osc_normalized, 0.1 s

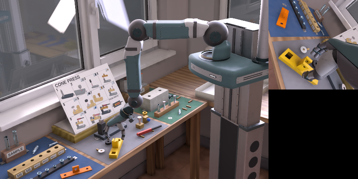R 444 -300 77, -1 -1 -100, 79 -62 0, 58, tips 15 10 124, 24 83 126, 6 83 125. Base. Camera 1152 1265 1070, -43 -81 -39, -87 49 -5

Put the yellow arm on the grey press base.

[0.001, 0.000, -0.078, 0.000, 0.000, 0.000, -0.21, 0.000, 0.000, 0.000, 0.000, 0.000, 0.000, 0.000, 0.000, 0.000, 0.000, 0.000, 0.000]
